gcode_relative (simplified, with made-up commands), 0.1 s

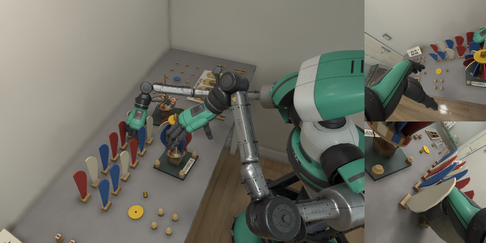R 666 -347 37, 15 -5 -99, 36 93 0, 10, tips 15 29 124, 15 64 125, 6 44 74, -10 40 66, -22 39 60. L 500 -16 343, 0 0 -100, -100 0 0, 96, tips 15 12 123, 21 -106 124, 4 -106 125, -13 -107 122, -28 -104 102. Base. Camera 616 592 975, -11 -73 -68, -99 14 0

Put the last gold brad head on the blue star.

T1 G91 G1 X0.5 Y-0.4 Z-5.4 A0.0 B0.0 C0.0 S9.9
